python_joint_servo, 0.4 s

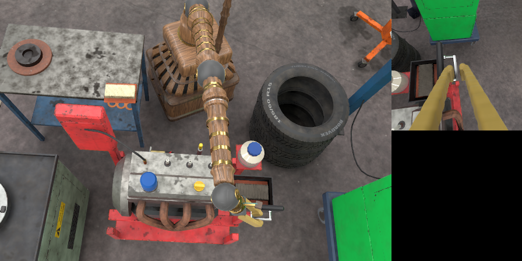R joints -70 61 24 -147 -87 -85, 284 1201 270, -46 31 -83, 44 90 9, 17. Camera 698 1239 1678, -22 -32 -92, -91 40 8
arm.servo_j([-1.214, 1.058, 0.419, -2.574, -1.522, -1.488])
arm.gripper.move(0.017)

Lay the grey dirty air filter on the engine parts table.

arm.servo_j([-1.191, 0.933, 0.630, -2.524, -1.477, -1.554])
arm.gripper.move(0.033)
